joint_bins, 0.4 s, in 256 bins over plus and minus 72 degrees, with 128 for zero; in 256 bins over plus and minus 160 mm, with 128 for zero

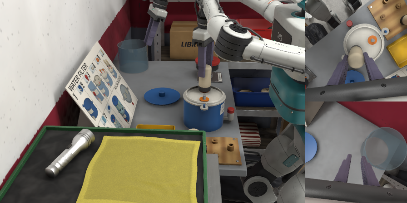R joints 116 56 -121 60 -67 71 -19, 605 -485 944, 32 10 -94, 30 -95 0, 28. L joints 105 3 -83 88 105 -98 -125, 384 -60 975, 0 0 -100, 53 85 0, 43. Torso joints 282. Base. Camera 539 1204 1535, 3 -88 -47, -100 -2 -3

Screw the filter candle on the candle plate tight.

128 128 128 128 128 128 128 56 128 128 128 128 128 128 129 114 128 128 128 128
